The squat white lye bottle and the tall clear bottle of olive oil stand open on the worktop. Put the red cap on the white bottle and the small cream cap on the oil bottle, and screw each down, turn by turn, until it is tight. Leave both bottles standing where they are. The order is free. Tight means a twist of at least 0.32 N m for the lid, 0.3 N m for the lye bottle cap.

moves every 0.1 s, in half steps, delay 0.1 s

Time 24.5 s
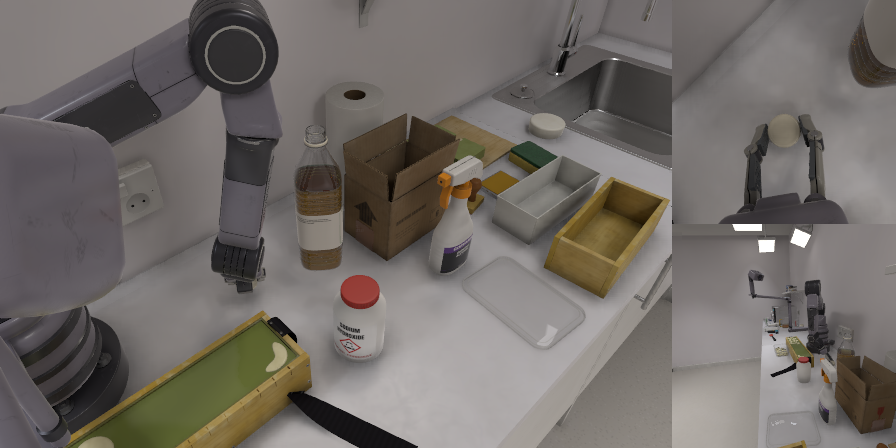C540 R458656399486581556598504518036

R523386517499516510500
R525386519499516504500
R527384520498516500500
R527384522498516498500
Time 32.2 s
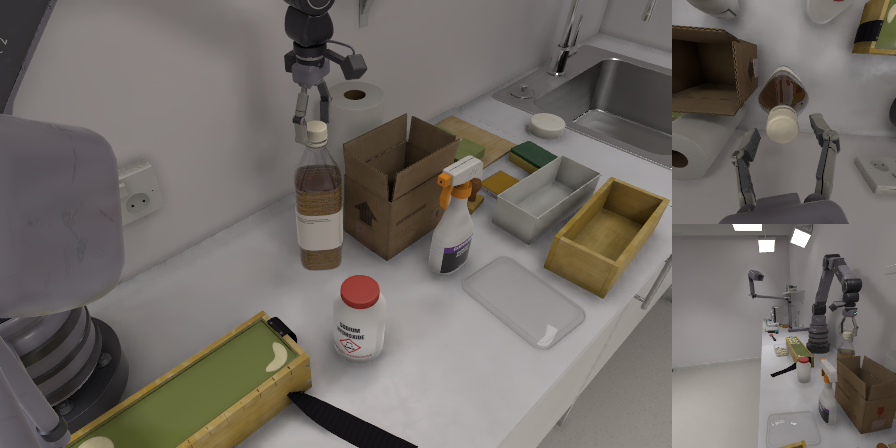C540 R488600422500600500451500413059

R500500500500500500486
R502500502
R502500502500500500462
hold
hold
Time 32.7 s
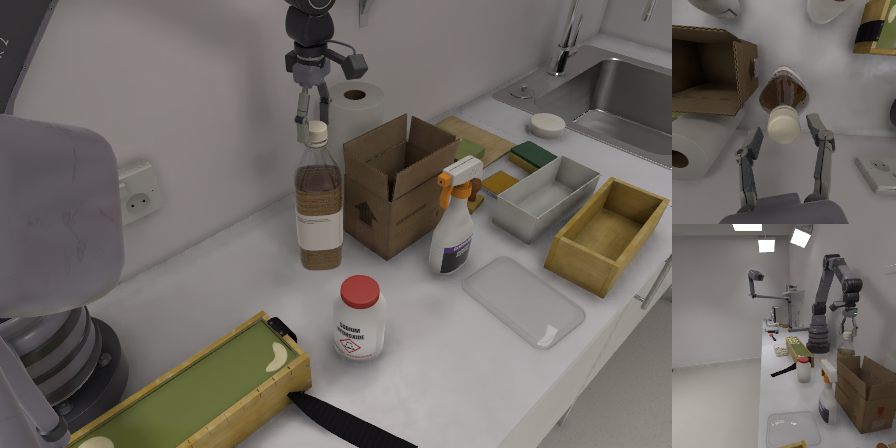C540 R488600422500600500451500413049

hold
hold
R500506500
R500510500
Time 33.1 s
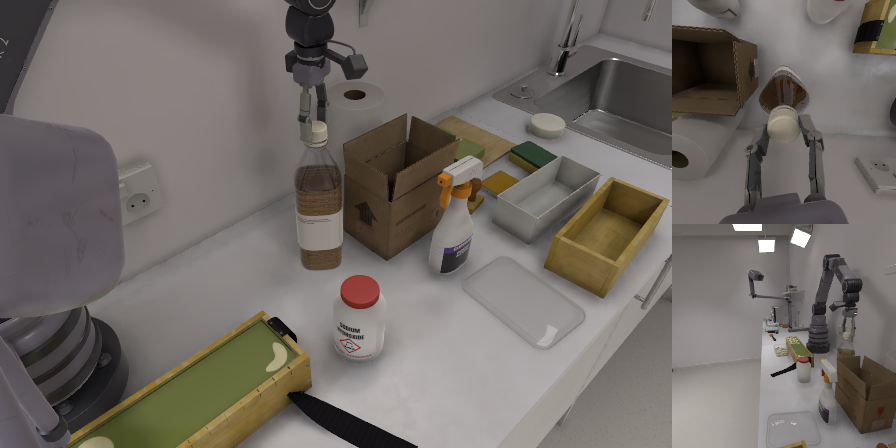C540 R488600422500600500451500413035

R500516500
R500520500
R500522500
hold
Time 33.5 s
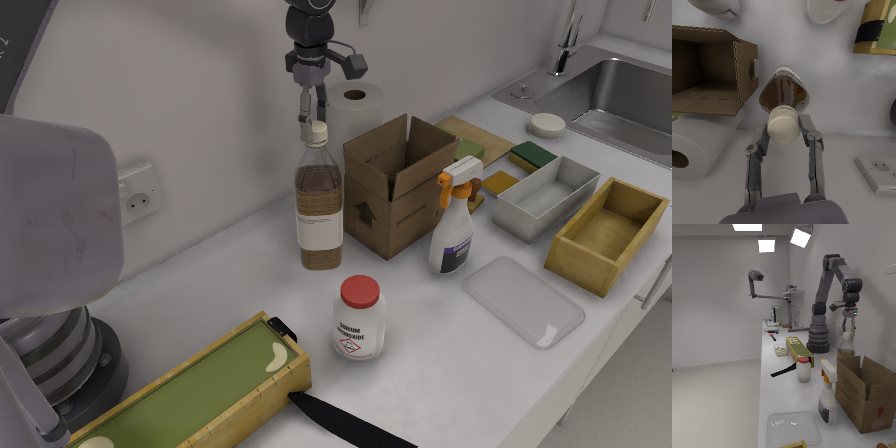C540 R488600422500600500451500413035

hold
R500524500500508500500
R498522498500524500500
R498524498500536500500
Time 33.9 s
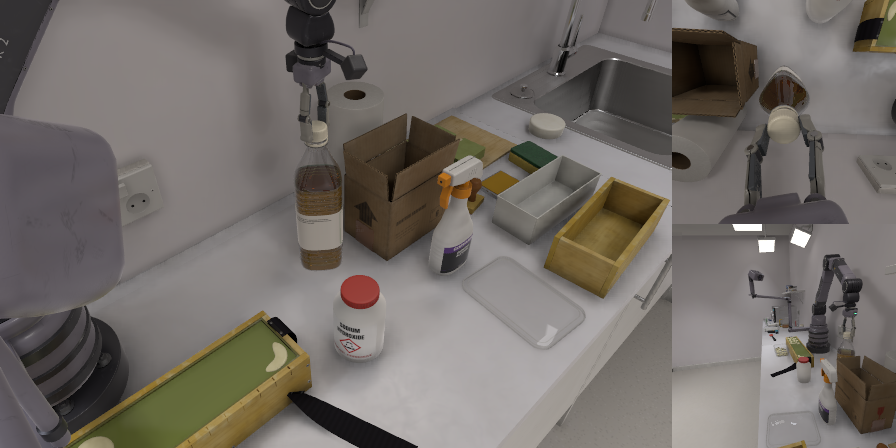C540 R489600422500600500448500415035

R498522498500540500500
R498522498500554502500
R498522498500578502500
R498524498500596502500
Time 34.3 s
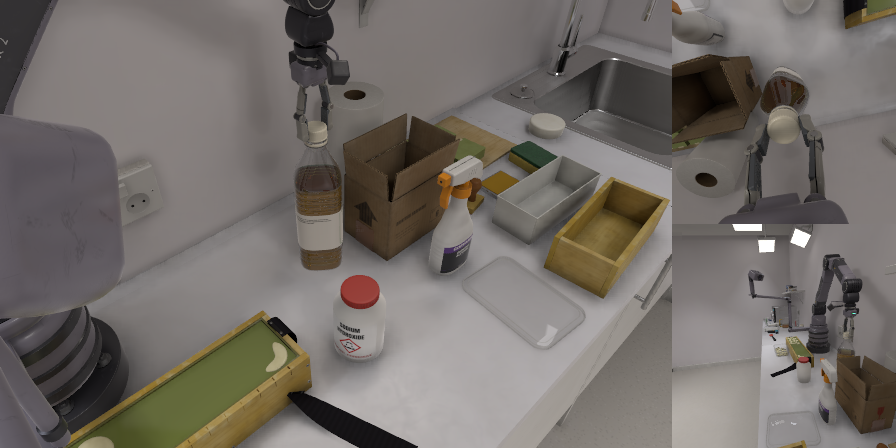C540 R488600422500600500422500437035

R496522499500602502500
R496522499500602502500
R496522499500602502500
R498524498500602502500
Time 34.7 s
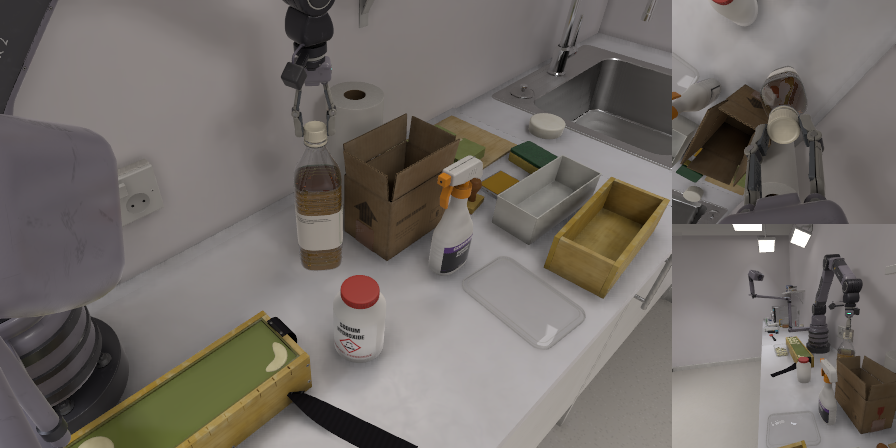C540 R488600422500600500400500503035

R498524498500604502500
R495522497500602502500
R495522497500584502500
R496524499500558502500
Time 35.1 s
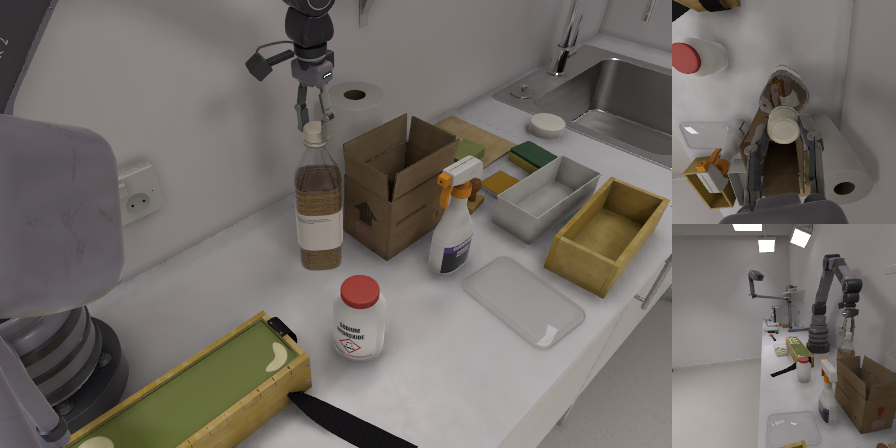C540 R489600422500600500421500562035

R496524499500542502500
R496522499500536502500
R496524499500534502500
R496524499501534504500
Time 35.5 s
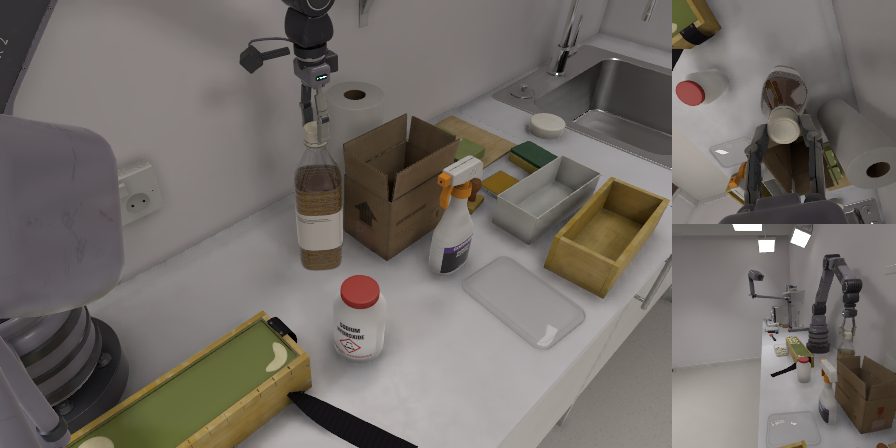C540 R489600422501600500450500587035

R496524499501536504500
R496524499501536504500
R496524499500536502500
R496524499500536502500
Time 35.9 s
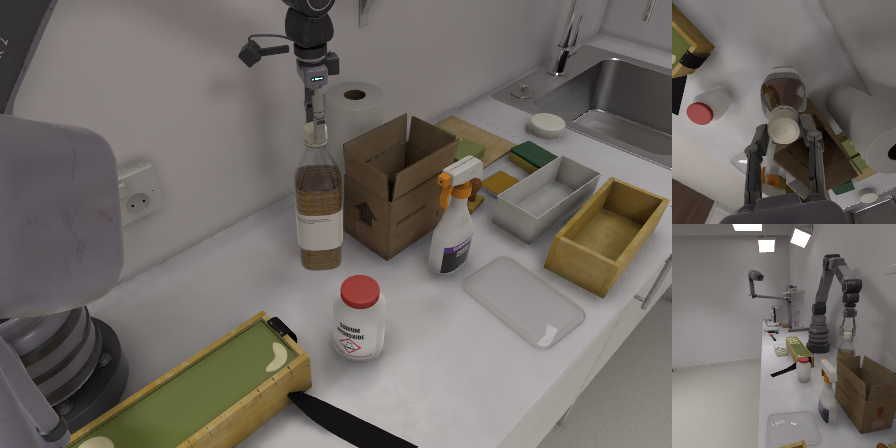C540 R489600422501600500473500596035

R496524499501534504500
R496524499501534504500
R496524499501536504500
R496524499501554504500
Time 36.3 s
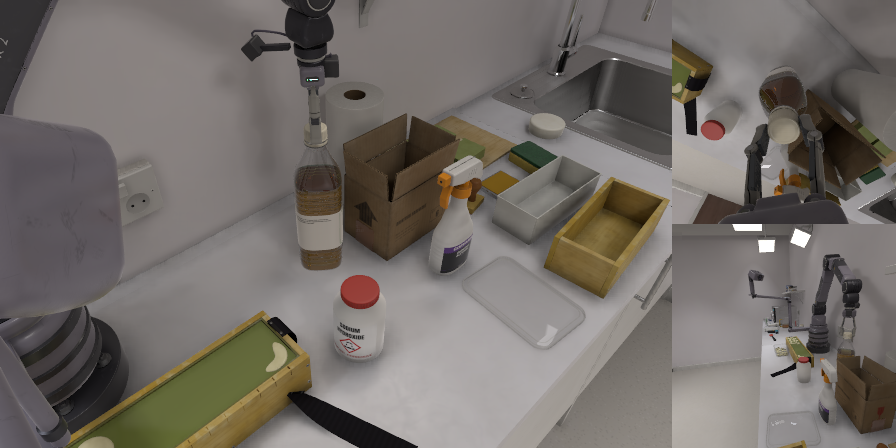C540 R489600422501600500497500600035

R496524499501580504500
R496524499500598502500
R496522499500602502500
R496522499503604504500
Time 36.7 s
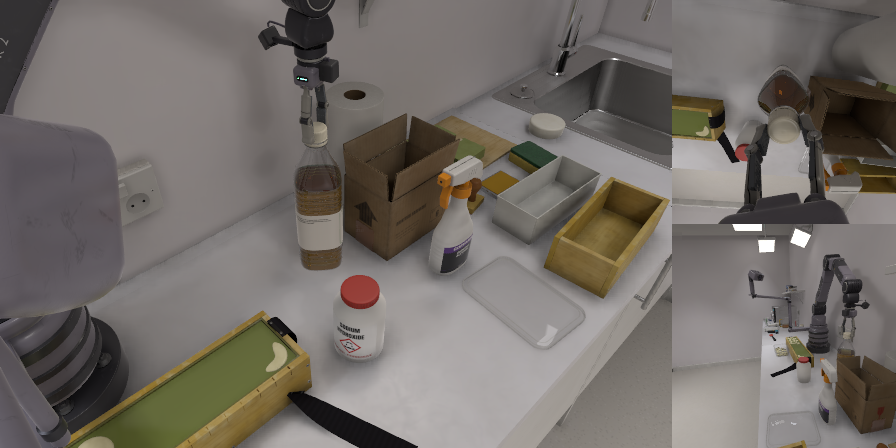C540 R489600422501600500551500586035

R496524499503602504500
R496524499500602502500
R496524501500602502500
R496524501500602502500
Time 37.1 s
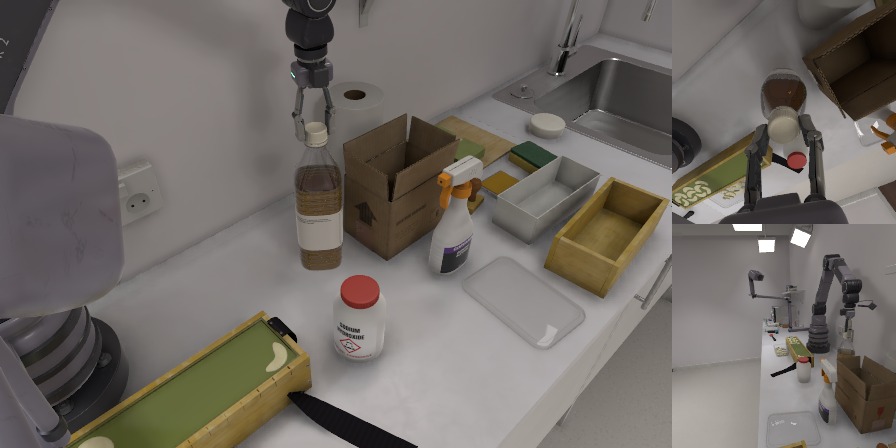C540 R489600422500600500592500539035

R496522499500594502500
R496522499500580502500
R496524501500562502500
R496524501500546502500
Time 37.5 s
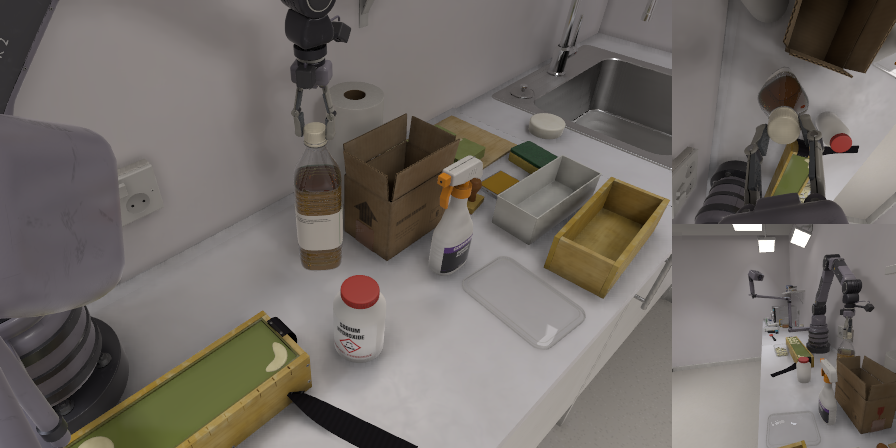C540 R488601422500600500596500471035

R498524498500528502500
R497522496498514502500
R497522496498508502500
R497524496498506502500
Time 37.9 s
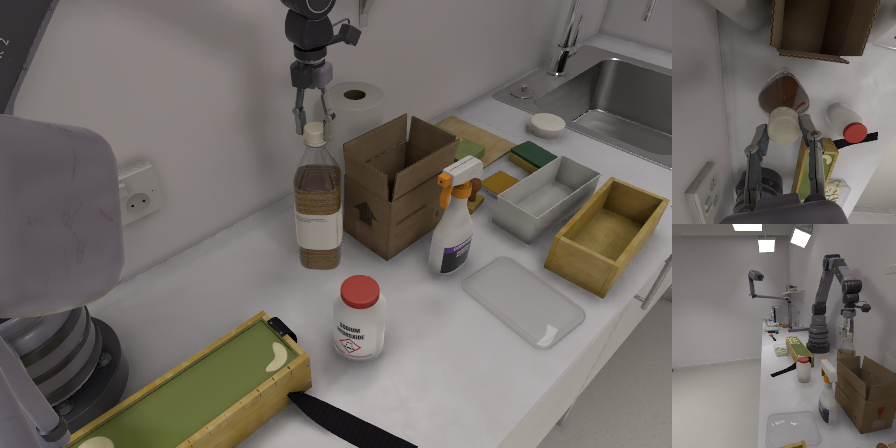C540 R488601422500600501590500456035

R497524496498506502500
R498524498498506502500
hold
hold
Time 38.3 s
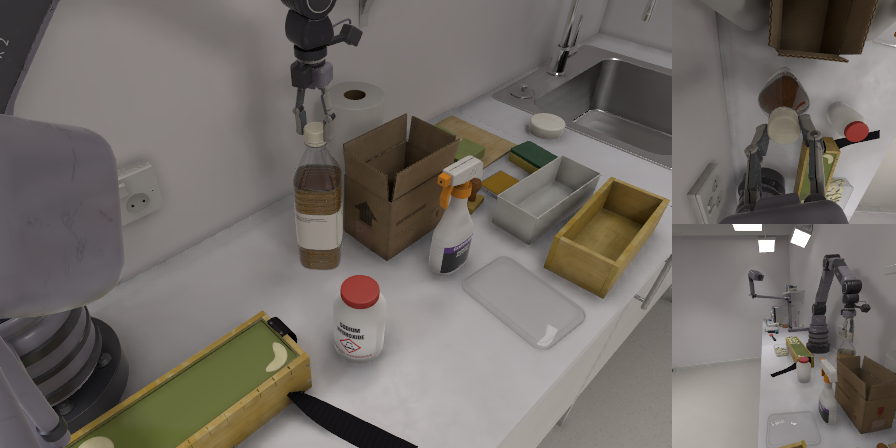C540 R488601422500600501589500454035

R495524497498504502500
R497526496498510502500
R497526496498516502500
R496526499498518502500
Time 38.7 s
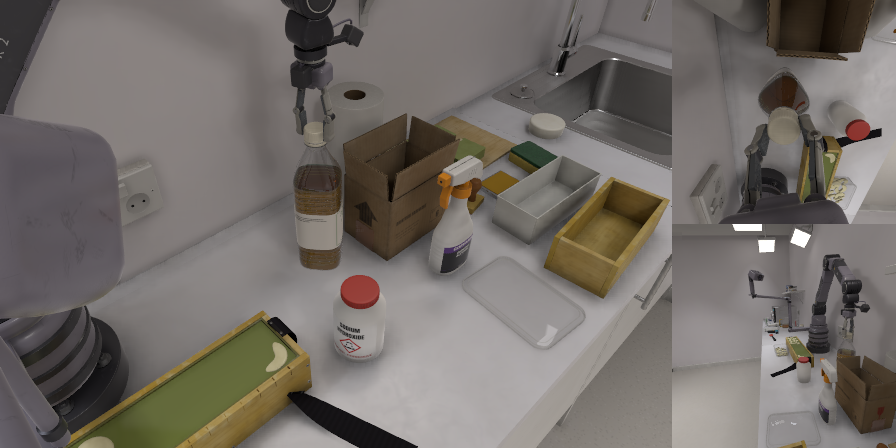C540 R489601422500600501587500450035

R495526497498518502500
hold
R498526498498506502500
R498526498498504502500
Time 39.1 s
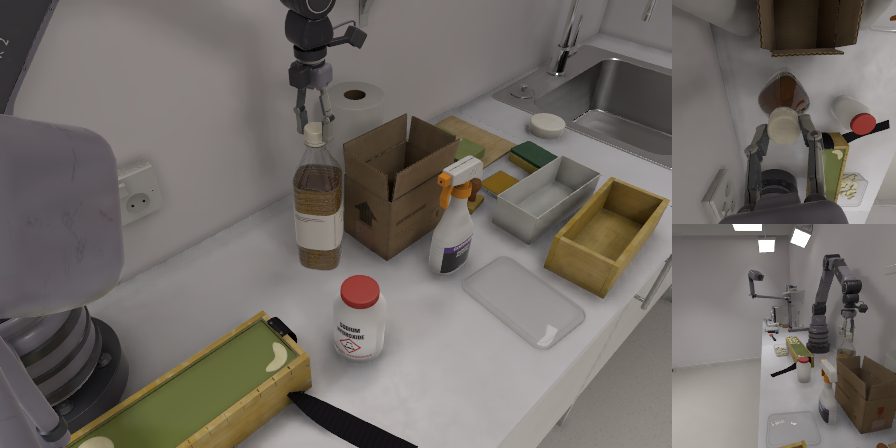C540 R488601422500600501583500444035

hold
hold
R495526497498504502500
R495528497498508502500
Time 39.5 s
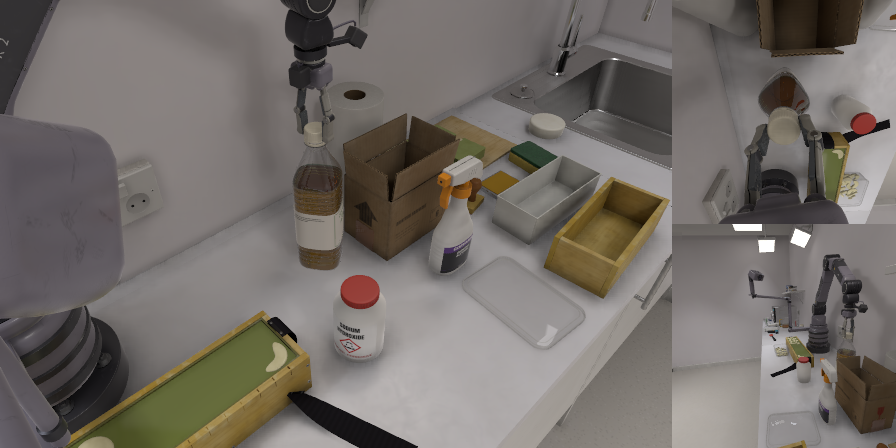C540 R488601422500600501582500443035

R498528498498508502500
R498528498498508502500
R500500500500500500500
hold
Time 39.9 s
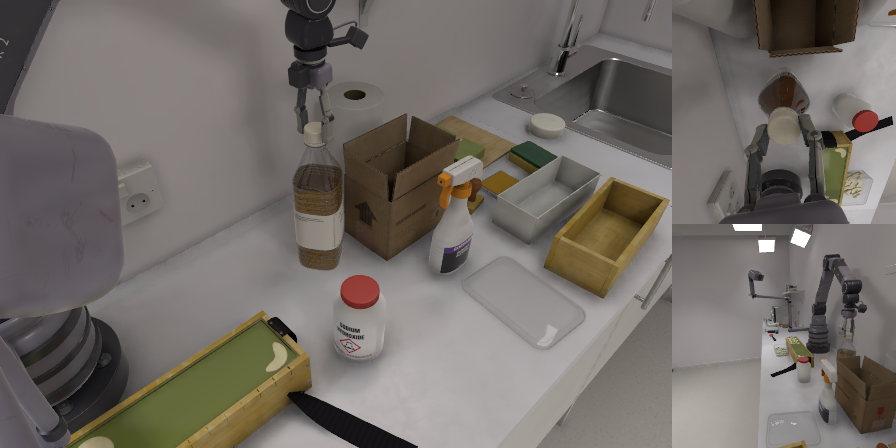C540 R488601422500600501580500440035

hold
hold
hold
R500500500500500500524
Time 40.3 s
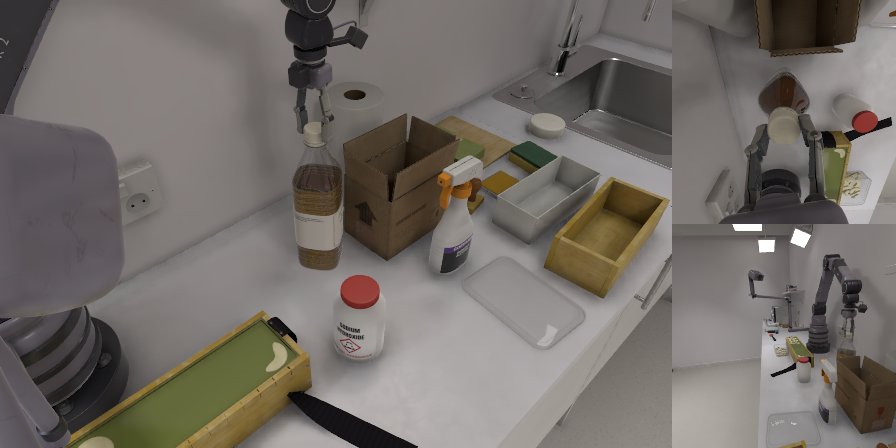C540 R488601422500600501581500441035

hold
hold
hold
hold
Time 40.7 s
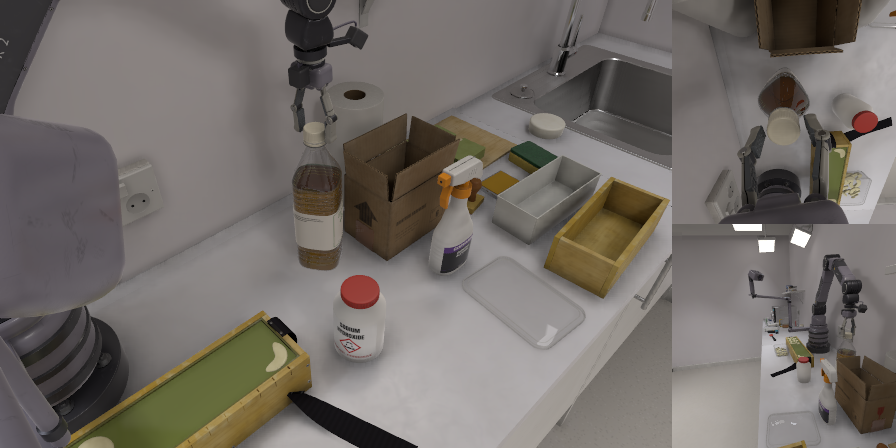C540 R488601422500600501581500441051

hold
R500498500502500498500
R498482498508500487500
R495464497519500475500
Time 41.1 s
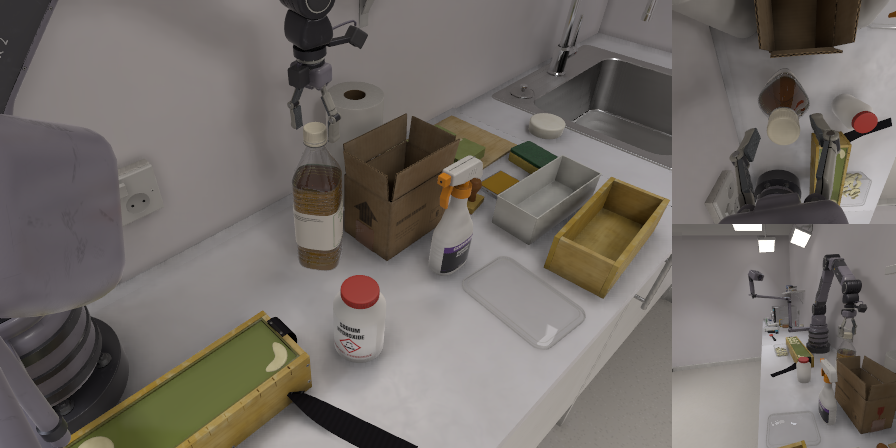C540 R488601422502600502581500441059

R491446493529500462500
R486436490534500455500
R480436485532500453500
R477444483529500460500
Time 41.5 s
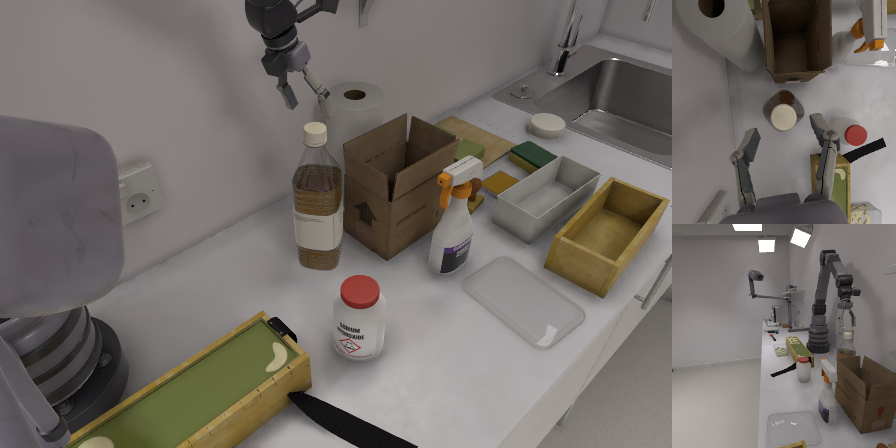C540 R486589420529593522579489440059

R475456483522500469500
R475468483515500478500
R482482488
R493494495504500497500
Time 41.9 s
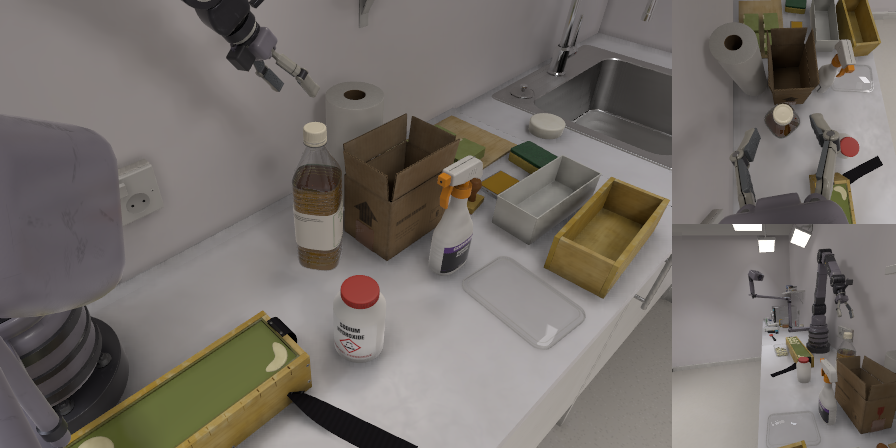C540 R481581417547581534576481438059

hold
hold
hold
hold
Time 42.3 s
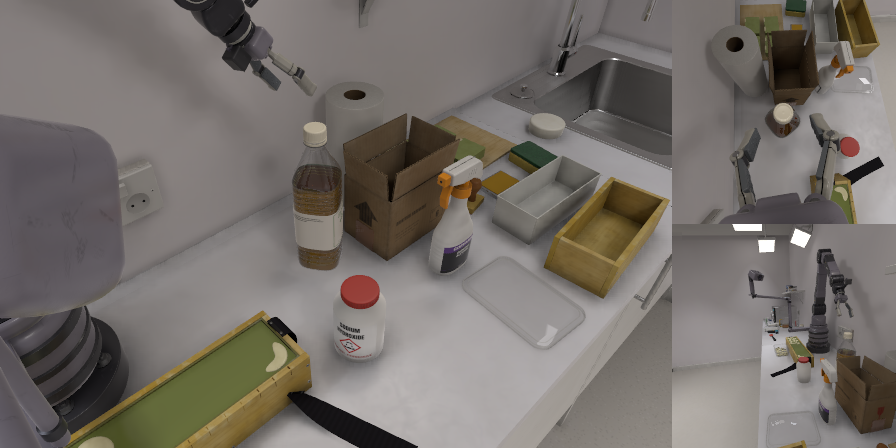C540 R481581416547581535576482438059

hold
hold
hold
hold
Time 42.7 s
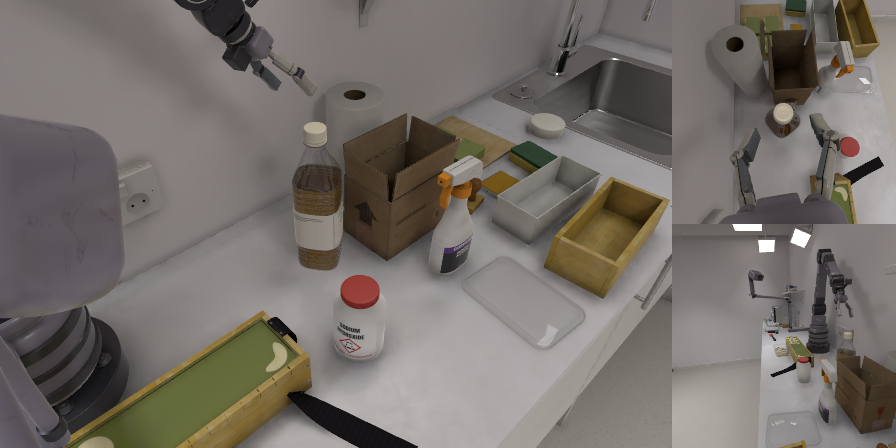C540 R481581416547581535576482438059

hold
hold
hold
hold
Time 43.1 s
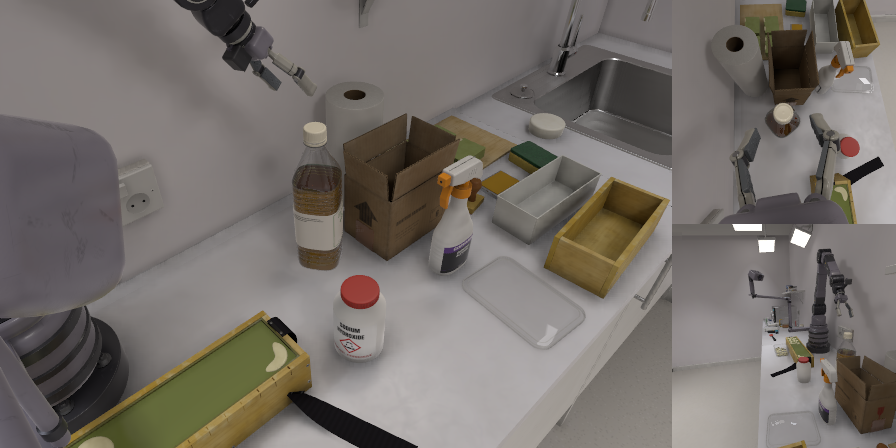C540 R481581416547581535576482438059

done
